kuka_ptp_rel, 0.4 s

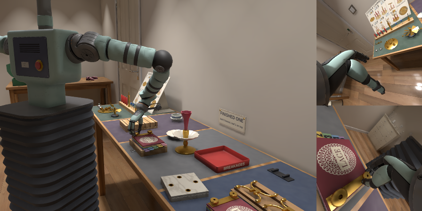R joints 42 76 -83 111 123 -86 -105, 206 -339 865, 0 0 -100, -97 23 0, 17, tips 11 24 104, 18 54 105, 4 54 105. L joints -21 96 18 124 88 -61 55, 379 413 1105, 0 0 -100, -100 0 0, 81, tips 13 10 103, 18 -89 104, 3 -90 105. Torso joints 360. Base. Camera -793 -1026 1289, 85 48 -23, 49 -87 0

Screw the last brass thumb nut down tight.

R: PTP_REL {A1 -11.87, A2 9.46, A3 6.45, A4 0.51, A5 7.61, A6 29.82, A7 8.33}
R: GRIP(2.3)
L: PTP_REL {A1 0.12, A2 0.12, A3 -0.21, A4 -0.04, A5 -0.03, A6 0.12, A7 0.03}
